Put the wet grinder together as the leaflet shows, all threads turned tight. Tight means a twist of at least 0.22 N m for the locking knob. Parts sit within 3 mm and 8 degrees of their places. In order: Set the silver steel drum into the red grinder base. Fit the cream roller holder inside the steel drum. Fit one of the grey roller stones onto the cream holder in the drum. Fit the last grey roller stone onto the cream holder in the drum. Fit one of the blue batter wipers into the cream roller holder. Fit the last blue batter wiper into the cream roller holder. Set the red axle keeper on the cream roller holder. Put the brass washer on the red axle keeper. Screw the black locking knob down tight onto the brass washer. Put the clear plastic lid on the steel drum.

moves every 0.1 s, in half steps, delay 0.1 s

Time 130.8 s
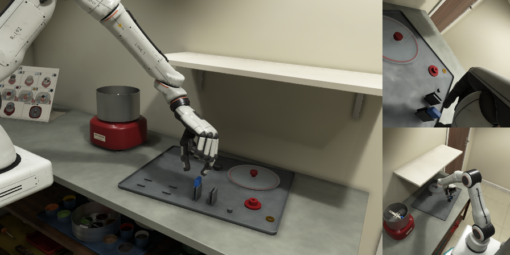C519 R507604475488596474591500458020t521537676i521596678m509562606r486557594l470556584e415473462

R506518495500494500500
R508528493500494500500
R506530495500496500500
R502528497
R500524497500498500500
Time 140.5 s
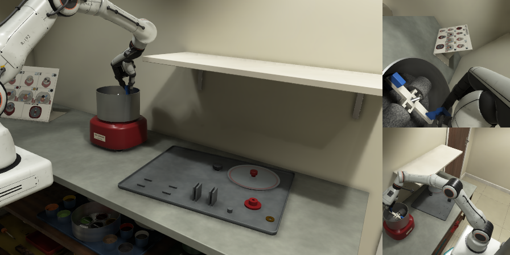C519 R431569607515595527413500549000t522553675i523583678m510564589r485560579l469559573e402483490

R500508497
R500508497
R500508497
R500508497t501508498
R500510497
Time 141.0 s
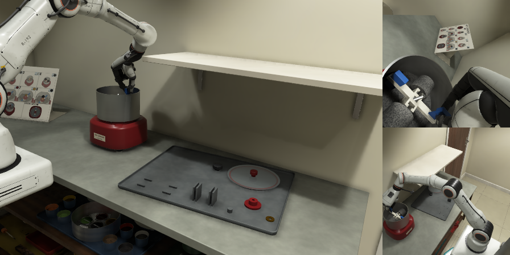C519 R431572607515595527413500549000t522553675i523583678m510564589r485560579l469559573e402484491

R502510497
R502510497501502498500
R501508496
R498508496500502500500
R500508497
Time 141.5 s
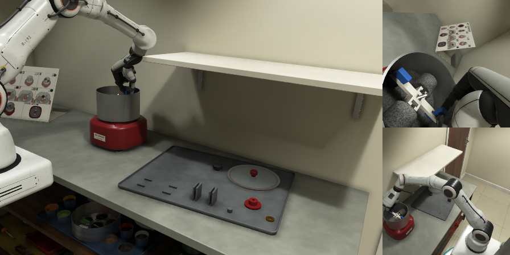C519 R431575606516595527413500550000t522553676i523583678m510564589r485560579l469559573e402484491

R501508498
R501508498
R500508497500502500500
R500510497
hold
